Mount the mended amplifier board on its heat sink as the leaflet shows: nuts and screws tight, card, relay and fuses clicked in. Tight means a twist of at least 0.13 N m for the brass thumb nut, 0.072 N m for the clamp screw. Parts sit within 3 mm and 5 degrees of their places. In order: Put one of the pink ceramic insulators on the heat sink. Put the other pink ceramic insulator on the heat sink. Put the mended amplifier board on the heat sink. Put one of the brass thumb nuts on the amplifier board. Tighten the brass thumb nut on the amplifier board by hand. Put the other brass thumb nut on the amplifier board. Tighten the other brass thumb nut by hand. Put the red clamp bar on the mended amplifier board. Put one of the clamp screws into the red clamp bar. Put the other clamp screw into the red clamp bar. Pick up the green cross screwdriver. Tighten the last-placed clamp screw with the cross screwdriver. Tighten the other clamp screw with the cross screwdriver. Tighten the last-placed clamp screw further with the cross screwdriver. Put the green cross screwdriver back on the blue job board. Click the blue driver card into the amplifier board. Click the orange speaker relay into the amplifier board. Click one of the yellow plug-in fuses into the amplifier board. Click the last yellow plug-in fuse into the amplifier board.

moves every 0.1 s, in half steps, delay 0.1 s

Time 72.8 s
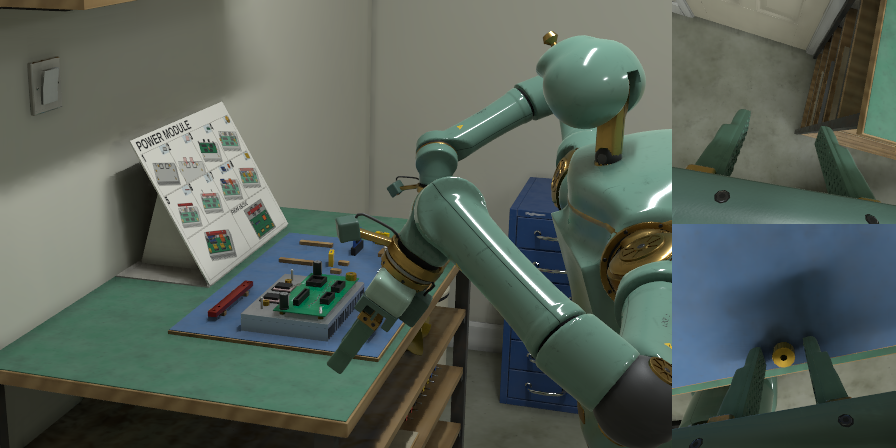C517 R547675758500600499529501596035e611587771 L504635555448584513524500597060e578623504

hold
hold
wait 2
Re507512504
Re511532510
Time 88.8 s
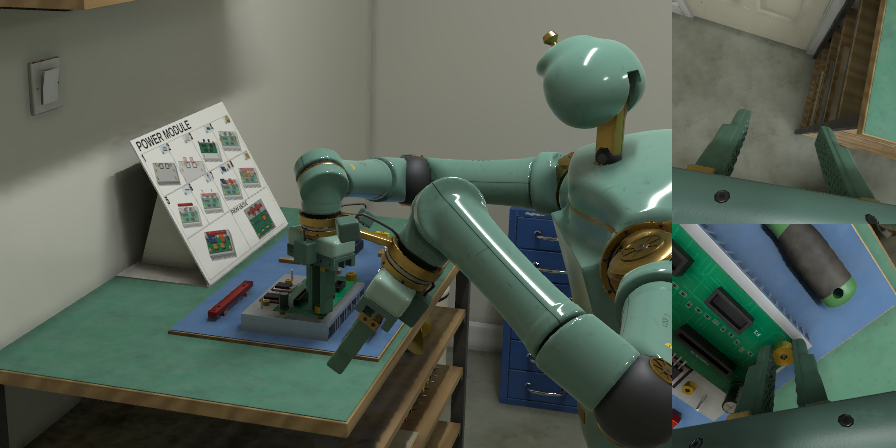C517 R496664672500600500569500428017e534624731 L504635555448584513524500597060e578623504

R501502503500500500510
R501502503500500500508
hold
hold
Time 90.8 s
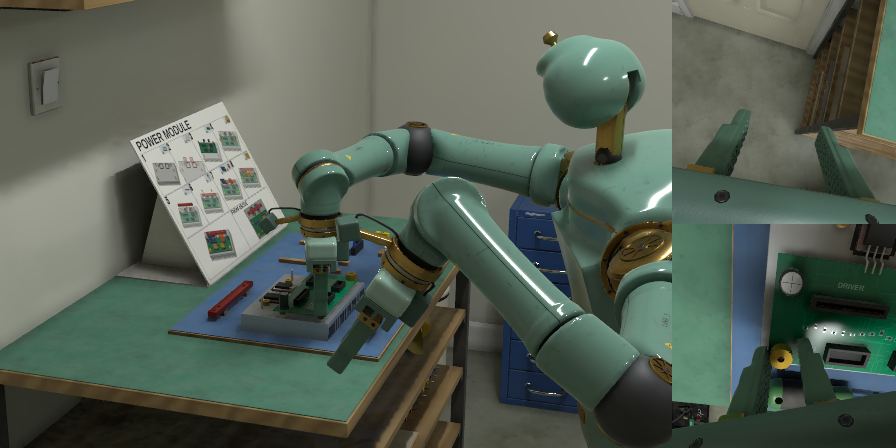C517 R496665672501600500474500597025e535609733 L504635555448584513524500597060e578623504

R501498498497394501500
R501498498498396499500
R500498500500396500500
R501498498499394502500
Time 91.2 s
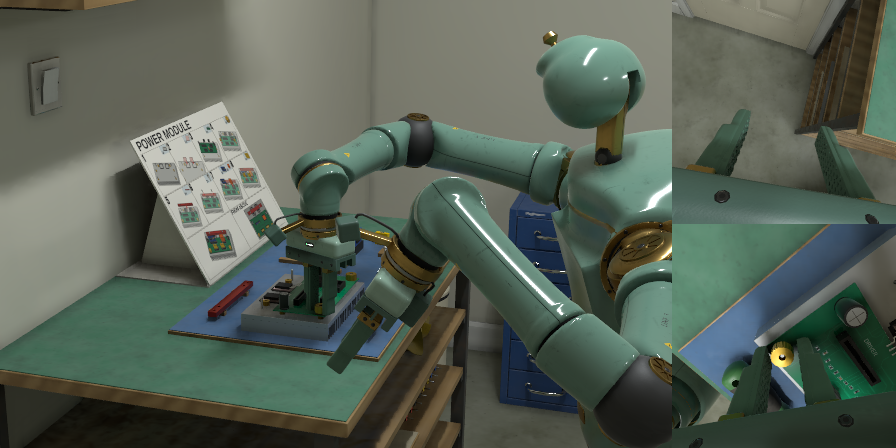C517 R496665672501600500414501551025e535606732 L504635555448584513524500597060e578623504

R503498499499394502500
R502498501500396500500
R501498498500396500500
R501496498500394500500
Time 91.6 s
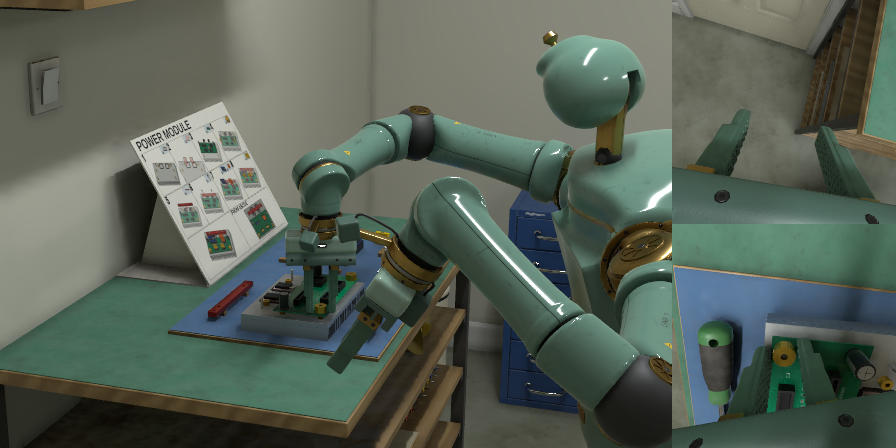C517 R496665672501600501403501476025e535602732 L504635555448584513524500597060e578623504

R503496499500394500500
R500498500500396500500
R500498500498396499500
R502498501498396499500
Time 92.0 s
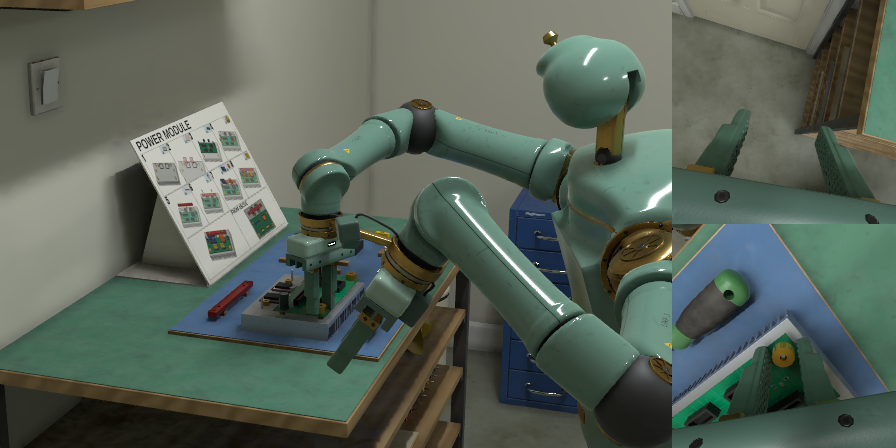C517 R496664672501600500456501410025e536600731 L503635555448584513524500597060e578623504

R502498501500404500500
R502500501500438500500
R502500501500476500500
hold
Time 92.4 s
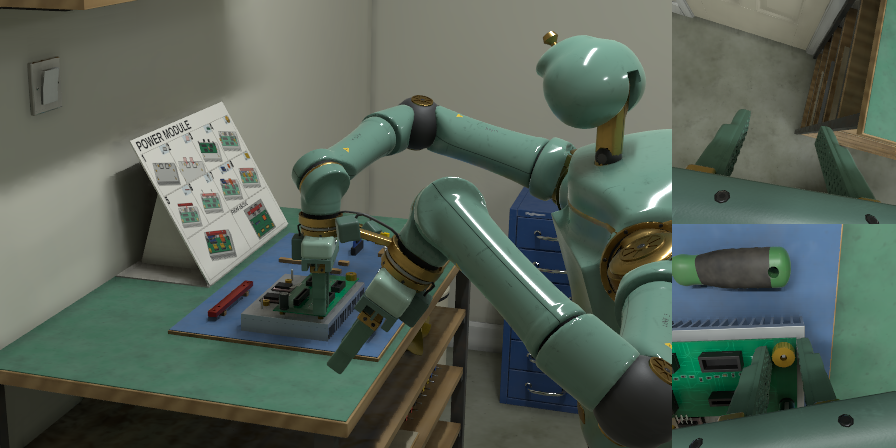C517 R496664672501600501492501400025e536598731 L503635555448584513524500597060e578623504

hold
R500498500500502500484
hold
R500498500500500500500
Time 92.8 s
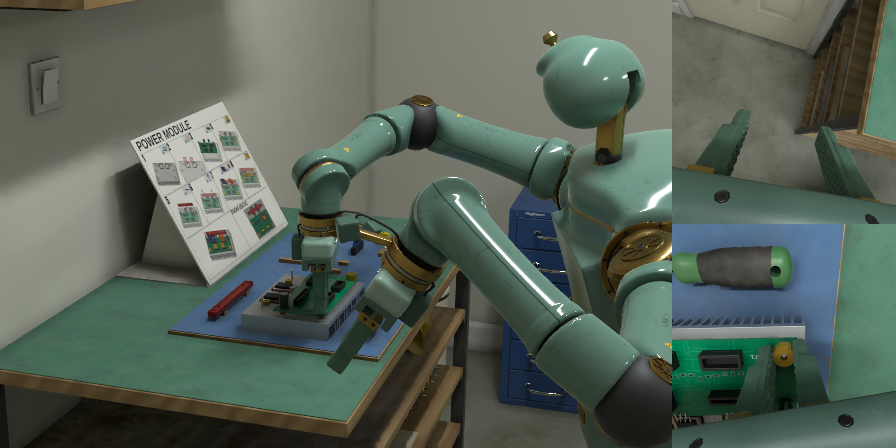C517 R496664672501600501491501400017e536598731 L504635555448584513524500597060e578623504

hold
R500498500500506500500
R500498500500542500500
R500498500500582500500
R500500500500602500500e498516506
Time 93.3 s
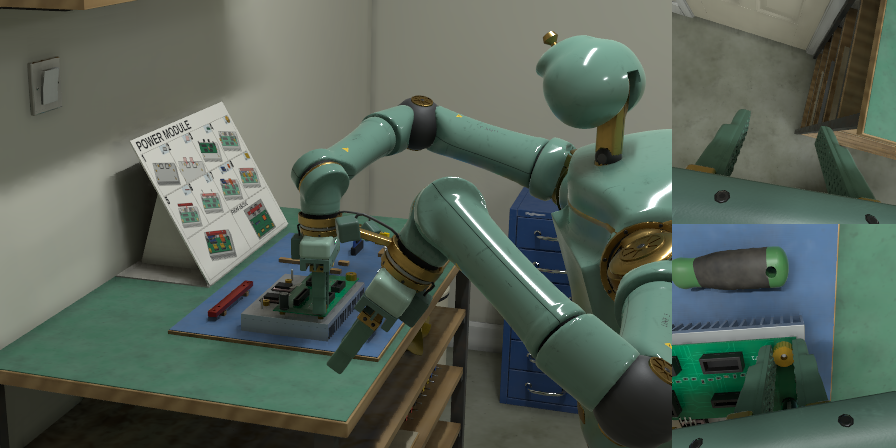C517 R496664672501600500462501407017e536599731 L504635555448584513524500597060e578623504

R500500500502604501500
R500500500500606500500
R500500500500604500500
R500500500500604500500
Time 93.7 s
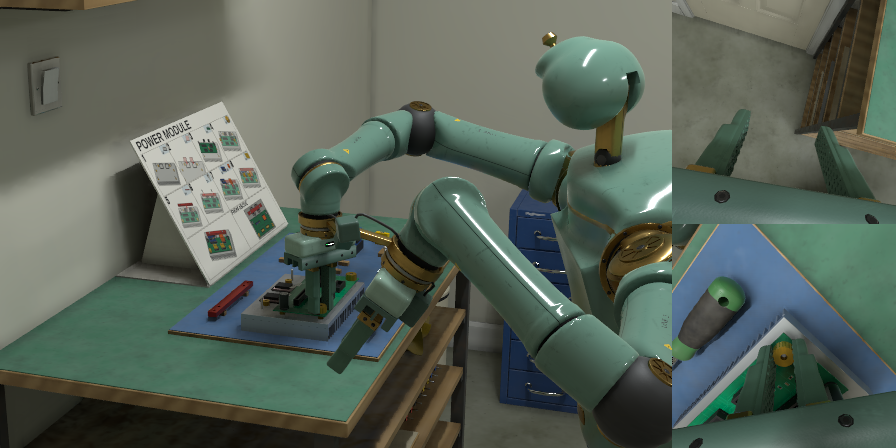C517 R496664672501600500412501452017e535602732 L504635555448584513524500597060e578623504

R501500503500606500500
R501502503500606500500
R501502503501604498500
R501502503501604498500
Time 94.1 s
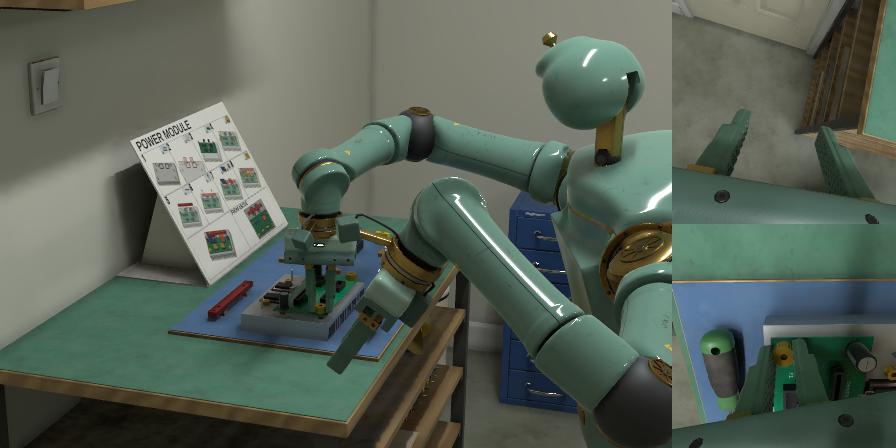C517 R496664672501600500404501526017e535605732 L504635555448584513524500597060e578623504

R501502503501606498500
R501502504501606498500
R501502504501606498500e499524504
R501502504503606499500
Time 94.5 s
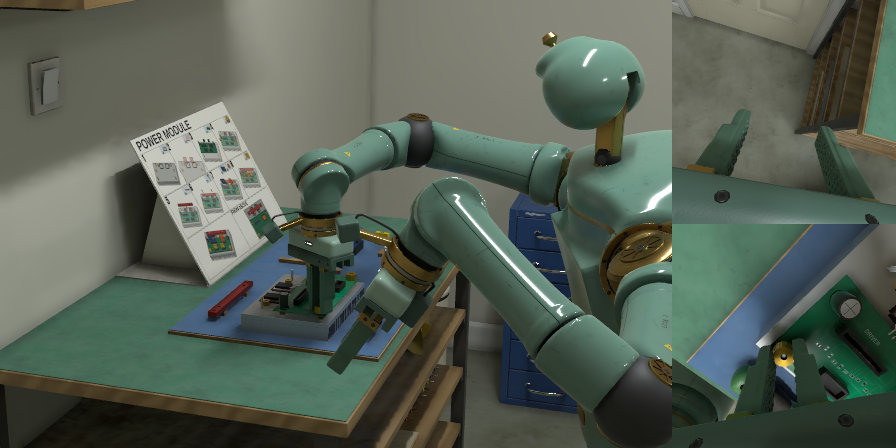C517 R496664672501600500458501591017e535609733 L504635555448584513524500597060e578623504

R501502504502606501500
R501502504500606500500
R501502504500604500500
R501502504501606498500
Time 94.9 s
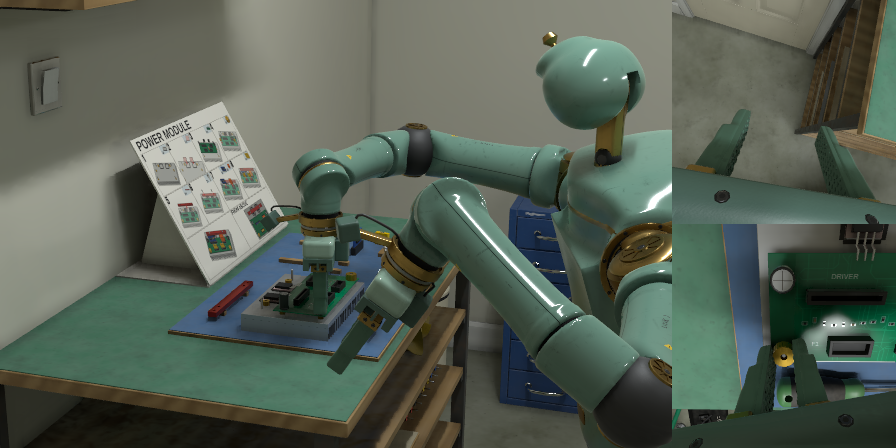C517 R496664672501600499524501597017e535613733 L504635555448584513524500597060e578623504

R501502504501606498500
R499502504503606499500
R499502504502606501500
R499502502502606501500
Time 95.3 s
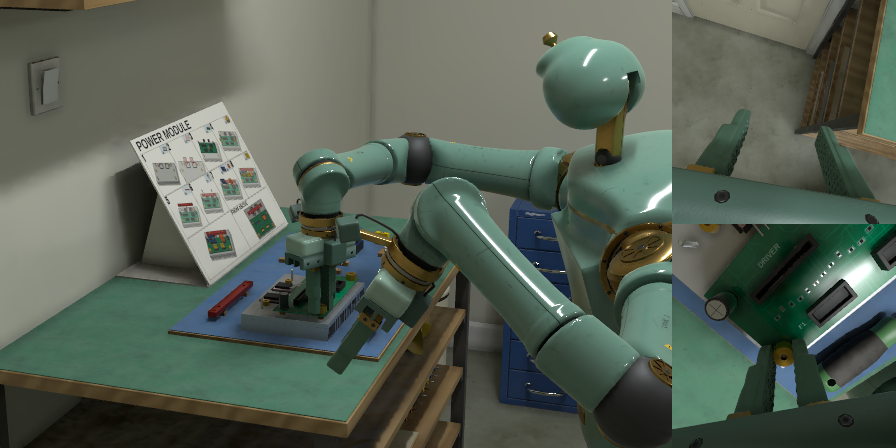C517 R496664672500600500590500543017e534617733 L504635555448584513524500597060e578623504

R499502502502606501500
R499502502502606501500
R499502502500606500500e498530493
R500502500500604500500
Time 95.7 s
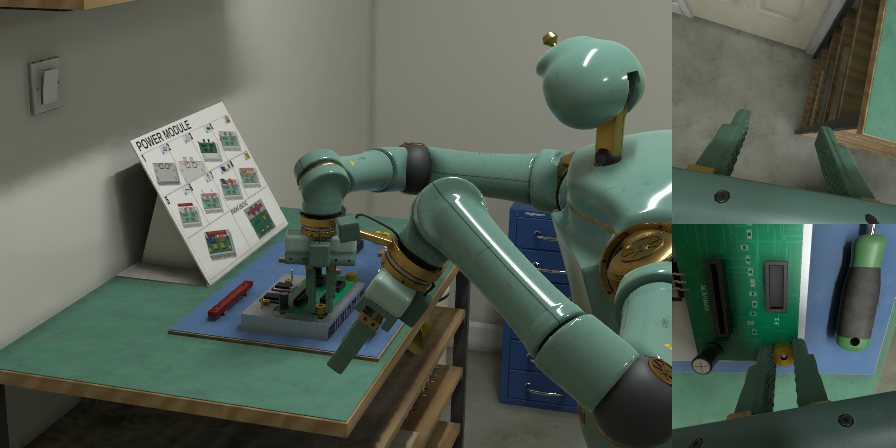C517 R496664672500600500594500467017e534621732 L504635555448584513524500597060e578623504

R500502500500598500500
R500502500500562500500
R500500500500522500500
hold
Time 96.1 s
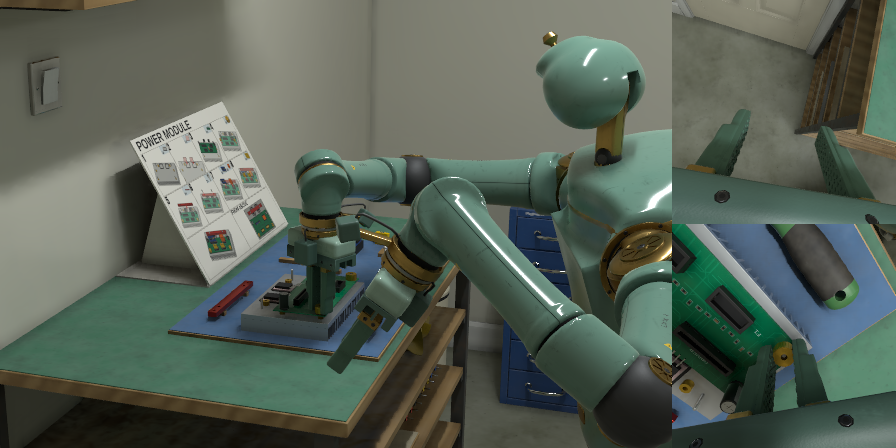C517 R496664672500600501569501428017e534625731 L504635555448584513524500597060e578623504

hold
R500500500500500500510
R500500500500500500508
hold
